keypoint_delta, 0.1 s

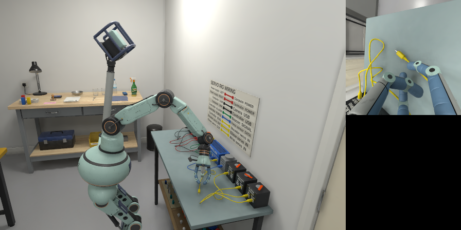R 188 754 1057, -11 80 -59, 14 60 79, 26, tips 0 28 103, 15 9 146, -15 8 146. Base. Camera 795, 1 32 95, 100 -3 0

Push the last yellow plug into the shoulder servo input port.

R494499491501503503499497496t500500500i500500500m499500500
